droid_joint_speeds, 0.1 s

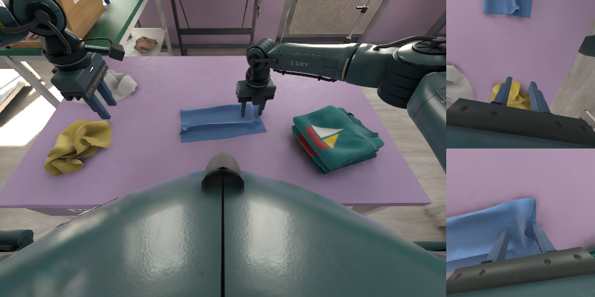R joints 83 18 -103 67 -90 74 42, 552 -97 840, 1 0 -100, 14 -99 0, 52. L joints 94 62 -91 109 -88 92 -43, 432 288 981, 0 0 -100, -100 0 0, 36. Torso joints 396. Base. Head 0 57. Camera 99 0 1310, 54 0 -84, 0 -100 0

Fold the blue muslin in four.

[-0.02, 0.01, 0.02, 0.00, 0.01, -0.03, -0.06, 0.53, 0.00, 0.00, 0.00, 0.00, 0.00, 0.00, 0.00, 0.67, 0.000, 0.000, 0.000, 0.00, 0.00, 0.00]
